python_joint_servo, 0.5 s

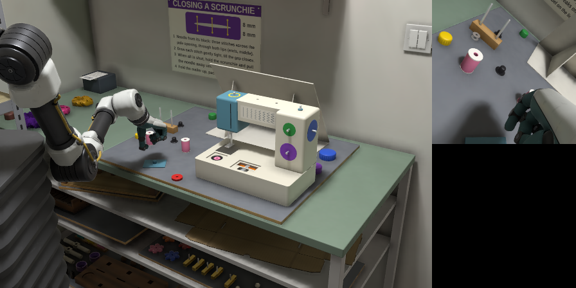R joints 18 3 84 -13 -68 27, 540 -296 870, 0 0 -100, 90 -43 0, 14, tips 18 27 106, 17 68 108, 6 43 74, -9 41 66, -21 39 59. Torso joints 431. Base. Camera -916 -668 1570, 90 10 -42, 9 -100 -2
arm.servo_j([0.312, 0.056, 1.464, -0.225, -1.191, 0.469])
arm.gripper.move(0.014)
arm.move_thumb(0.018, 0.027, 0.106)
arm.move_index(0.017, 0.068, 0.108)
arm.move_middle(0.006, 0.043, 0.074)
arm.move_ring(-0.009, 0.041, 0.066)
arm.move_little(-0.021, 0.039, 0.059)
torso.move(0.431)
base.move(0.000, 0.000, 0.000)

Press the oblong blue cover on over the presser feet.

arm.servo_j([0.284, 0.079, 1.386, -0.213, -1.082, 0.484])
arm.move_thumb(0.017, 0.027, 0.106)
arm.move_index(0.018, 0.068, 0.107)
arm.move_ring(-0.009, 0.041, 0.065)
